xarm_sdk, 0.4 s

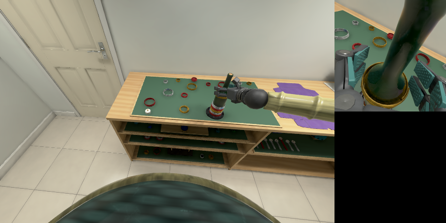R 760 -273 210, 84 27 -46, 31 -95 0, 82. Base. Camera 129 6 688, 67 6 -74, 8 -100 0
arm.set_servo_cartesian([760.3, -272.7, 210.3, -180.0, -62.4, 18.0])
arm.set_gripper_position(622)
base.move(0.0, 0.0, 0.0)

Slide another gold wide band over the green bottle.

arm.set_servo_cartesian([760.4, -272.4, 177.3, -179.9, -62.4, 17.8])
arm.set_gripper_position(620)
